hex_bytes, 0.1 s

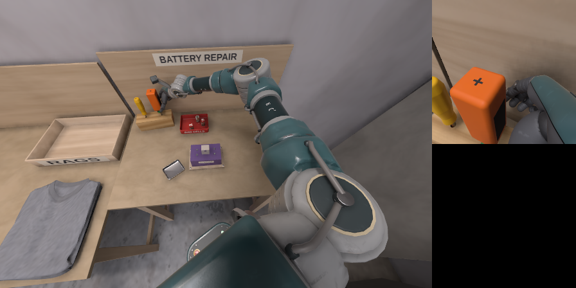R -290 516 596, -56 82 -15, -26 0 96, 73, tips 15 3 124, 21 91 126, 4 91 125, -13 91 122, -27 92 108. Base. Head -35 56. Camera 651, 0 83 55, 100 0 0

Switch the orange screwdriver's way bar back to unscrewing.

7DA7FF82F8008008003D0800800800800800800800800800800800800800800800800800800800800
